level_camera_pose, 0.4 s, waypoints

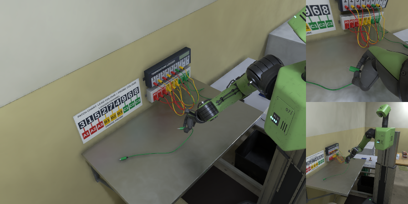R 76 934 875, -44 89 -15, 3 18 98, 2, tips 18 35 106, 18 57 108, 7 46 62, -10 44 55. Base. Camera 1030, -5 65 76, 100 8 0
R519734469456589485503518598002t500500500i500500500m500500500r500500500 B500500500

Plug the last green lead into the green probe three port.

R519734469456589485504518598000t502510495i502489494m500500499 B500500364
